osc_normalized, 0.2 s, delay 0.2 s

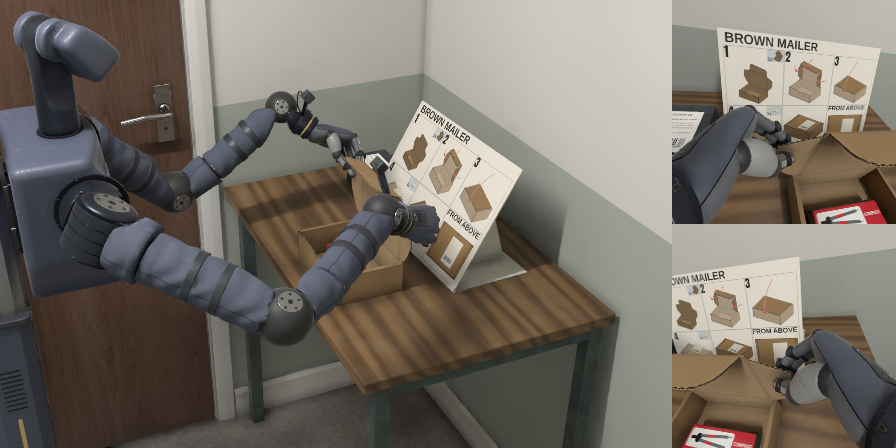R 694 -105 175, 10 70 -71, 99 -15 0, 0, tips 15 38 124, 24 51 125, 6 52 125, -10 40 64, -21 40 57. L 692 177 175, 12 -70 -71, -99 -17 0, 0, tips 15 -41 124, 23 -54 125, 7 -55 126, -10 -40 64, -21 -39 58. Base. Camera -77 -1608 1140, 33 81 -49, 93 -38 0

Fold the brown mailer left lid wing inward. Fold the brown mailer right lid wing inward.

[-0.030, 0.008, 0.001, -0.003, -0.003, -0.231, 1.00, 0.000, 0.000, 0.000, 0.000, 0.000, 0.000, 0.000, 0.000, 0.000, 0.000, -0.001, -0.012, -0.004, 0.000, -0.008, -0.033, -0.008, 0.001, 0.002, -0.002, 0.236, 1.00, 0.000, 0.000, 0.000, 0.000, 0.000, 0.000, 0.001, 0.005, -0.008, 0.000, 0.000, -0.006, 0.004, -0.007, -0.010, 0.000, 0.000, 0.000]
